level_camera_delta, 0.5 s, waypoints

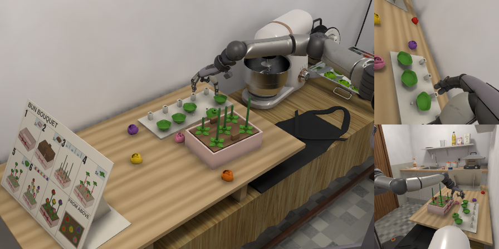R 88 907 1441, -1 100 -1, -95 0 31, 72, tips 13 -3 104, 20 82 105, 6 81 106, -8 34 55. Base. Camera 1167, 1 59 80, 100 -2 0

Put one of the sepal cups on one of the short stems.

R439572547501471499501t500499500i500499500m500500500r500500500 B500500500
